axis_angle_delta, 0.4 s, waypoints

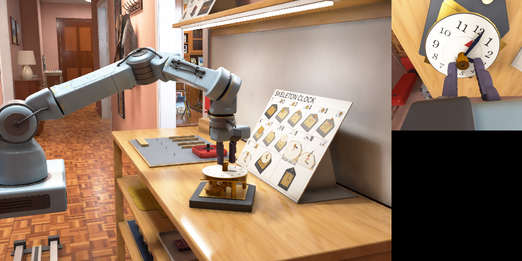R 580 -298 113, 0 -1 -100, 98 17 0, 26. Base. Camera 180 -1253 387, 32 93 -19, 95 -32 0

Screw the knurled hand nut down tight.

position: 0.1 0.1 0.0; rotation: 0.03 -0.01 1.00 12.8
base: 0.0 0.0 0.0
